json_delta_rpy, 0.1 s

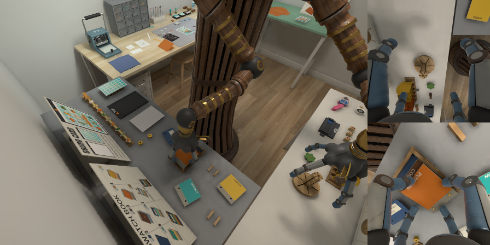R 475 -244 38, 0 0 -100, 64 -76 0, 100, tips 0 -61 179, 57 0 178, -1 59 179, -55 0 178. L 661 284 213, 0 0 -100, 0 -100 0, 195, tips 0 110 179, 110 0 179, 0 -110 179, -110 0 179. Base. Camera 927 -275 859, -62 3 -78, 1 100 3

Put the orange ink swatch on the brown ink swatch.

{"right": {"position": {"x": 0.0, "y": -0.7, "z": -1.5}, "grip": 0.44}}
